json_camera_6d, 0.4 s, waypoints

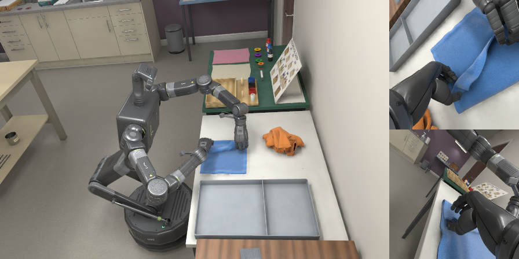R 61 112 1922, 22 36 91, 11 -93 35, 31, tips 15 23 124, 21 69 125, 4 68 125, -13 69 122, -28 71 109. L 256 85 1912, 16 55 82, 9 -84 54, 33, tips 15 -23 124, 21 -70 125, 4 -71 125, -13 -71 121, -28 -73 109. Base. Camera 1305, -13 -78 -61
{"right": {"position": [0.061, 0.112, 1.922], "rotation": [-0.970, -0.023, 0.241, 0.109, -0.931, 0.348], "gripper": 0.031, "thumb": [0.015, 0.023, 0.124], "index": [0.021, 0.069, 0.125], "middle": [0.004, 0.068, 0.125], "ring": [-0.013, 0.069, 0.122], "little": [-0.028, 0.071, 0.109]}, "left": {"position": [0.256, 0.085, 1.912], "rotation": [-0.983, 0.013, 0.184, 0.091, -0.836, 0.541], "gripper": 0.033, "thumb": [0.015, -0.023, 0.124], "index": [0.021, -0.070, 0.125], "middle": [0.004, -0.071, 0.125], "ring": [-0.013, -0.071, 0.121], "little": [-0.028, -0.073, 0.109]}, "base": [0.000, 0.000, 0.000]}

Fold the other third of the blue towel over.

{"right": {"position": [0.054, 0.093, 1.857], "rotation": [-0.958, -0.059, 0.281, 0.215, -0.794, 0.568], "gripper": 0.029, "thumb": [0.015, 0.024, 0.124], "index": [0.021, 0.069, 0.125], "middle": [0.004, 0.069, 0.125], "ring": [-0.013, 0.069, 0.121], "little": [-0.028, 0.070, 0.109]}, "left": {"position": [0.250, 0.038, 1.884], "rotation": [-0.988, 0.050, 0.143, 0.067, -0.702, 0.709], "gripper": 0.033, "thumb": [0.015, -0.023, 0.124], "index": [0.021, -0.071, 0.125], "middle": [0.004, -0.071, 0.125], "ring": [-0.013, -0.071, 0.121], "little": [-0.028, -0.073, 0.109]}, "base": [0.000, 0.000, 0.000]}
